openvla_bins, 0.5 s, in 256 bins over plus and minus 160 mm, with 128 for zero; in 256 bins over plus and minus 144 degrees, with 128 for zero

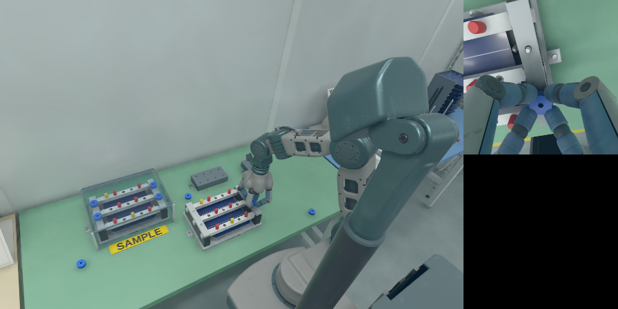R 80 173 1099, -9 76 64, 89 36 -30, 19, tips 0 -19 156, 19 0 157, 0 19 158, -19 0 157. Base. Camera 921, 10 -76 -64

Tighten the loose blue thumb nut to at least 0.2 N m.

128 127 127 130 115 117 39 128 110 137 157 128 145 128 157 145 99 128 145 128 128 128
